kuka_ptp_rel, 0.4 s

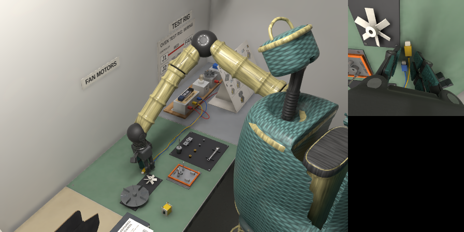R joints 115 -8 49 99 115 58 -3, 600 183 28, 1 -21 -98, 100 1 0, 34. Torso joints 696. Base. Camera -414 1018 1276, 57 -57 -59, -70 -71 1

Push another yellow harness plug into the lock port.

PTP_REL {A1 -0.05, A2 -0.03, A3 -0.04, A4 -0.08, A5 0.07, A6 0.01, A7 0.25}
GRIP(1.7)
